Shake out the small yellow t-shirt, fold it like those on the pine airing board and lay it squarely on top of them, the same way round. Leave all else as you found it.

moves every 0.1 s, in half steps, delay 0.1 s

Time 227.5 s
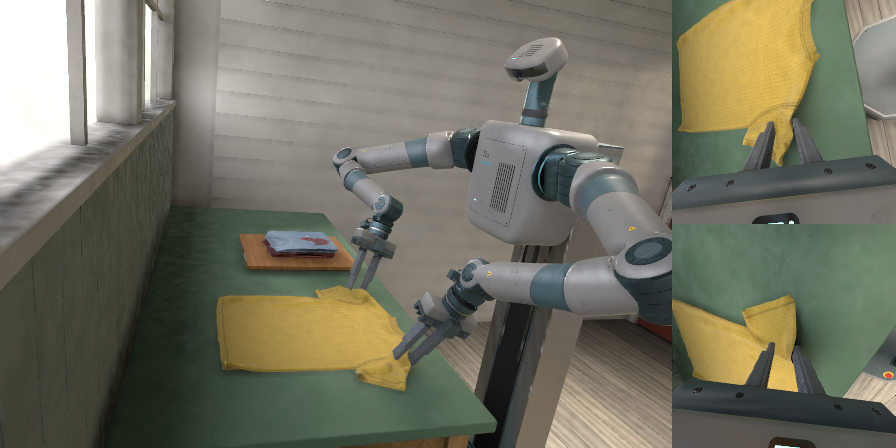C516 R533640567477591465591533526034e522560669 L559640480461589524591533526034e622545397

R510450532511494470500 L524448474507494469500
R507450527513488477500e488420507 L520450473504486470503
R503452520517480486500e480426490 L515452469499478475500
R498454514519474493505e475432478 L508456465495472480503
R495458511518470497500e477442471 L502458463493468481500
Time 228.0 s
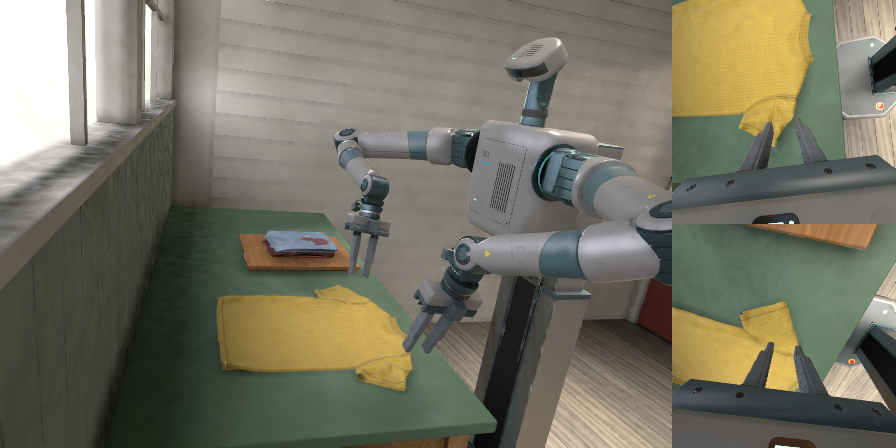C516 R534629572495596474591515538043e519543670 L562629474477595523592513538043e624532396

R489460509517470499503e478444467 L496460463490468483503
R485462508517470499500 L490460462490468483500
R481462507517470499503 L486462461490468483500
R476464504520470497500 L483464460490466483500
R475466501517470499500 L480466461492468483504
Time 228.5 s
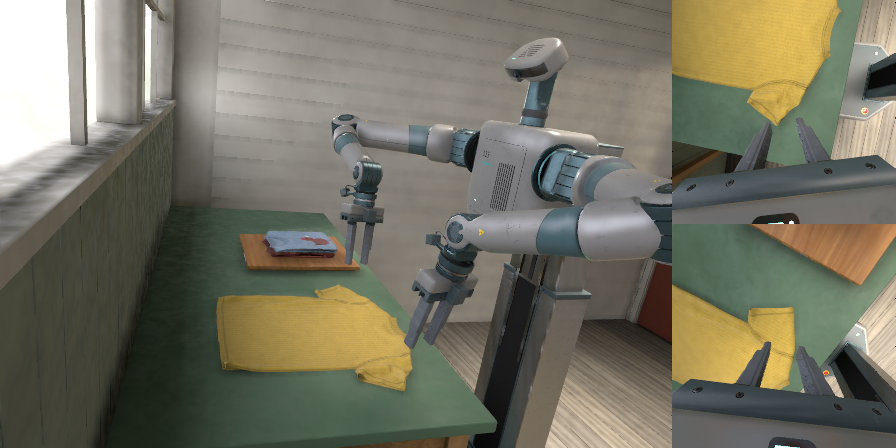C516 R530621574501599486580508560049e515532664 L560621465486598512581505559046e622526396

R473472499515474498500 L477472464492472485500
R477478500513478499503 L480478469493478488500
R484484499511484499500 L483484479495482490500
R490490499506490500500 L489488487497488495500
R496494501 L495492494499494498500
